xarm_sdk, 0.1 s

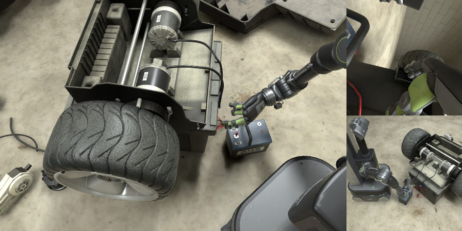R 453 -85 250, 75 54 -39, -50 84 20, 80, tips 16 1 114, 26 98 110, 7 97 115, -12 46 64, -26 44 58. Camera 172 295 1119, 42 -23 -88, -63 -77 -10
arm.set_servo_cartesian([453.4, -84.6, 249.8, 152.2, 64.0, -174.5])
arm.set_gripper_position(819)
arm.move_thumb(16.2, 0.9, 113.6)
arm.move_index(25.5, 98.3, 110.2)
arm.move_middle(7.0, 96.8, 114.9)
arm.move_ring(-12.0, 45.9, 63.5)
arm.move_little(-25.8, 43.8, 58.3)

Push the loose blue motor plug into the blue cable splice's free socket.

arm.set_servo_cartesian([453.6, -86.9, 250.4, 156.1, 66.5, -174.0])
arm.set_gripper_position(636)
arm.move_thumb(16.2, 11.6, 113.6)
arm.move_index(25.6, 90.0, 112.5)
arm.move_middle(7.0, 87.1, 114.8)
arm.move_ring(-11.8, 45.8, 63.8)
arm.move_little(-25.7, 43.8, 58.4)
